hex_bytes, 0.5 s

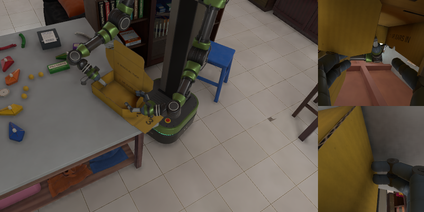R -227 1119 1056, 44 88 18, -67 19 72, 5, tips 0 -13 130, 12 9 126, -12 9 126. L -45 1049 897, -77 12 63, -62 11 -78, 71, tips 0 45 145, 12 -43 147, -12 -43 146. Base. Camera 1886, 7 77 63, 100 -9 0

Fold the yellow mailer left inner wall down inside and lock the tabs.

8168128487F8774813FFB8008277A480081E8428008208328008008008008008006E3800800800800800800800800800800800800
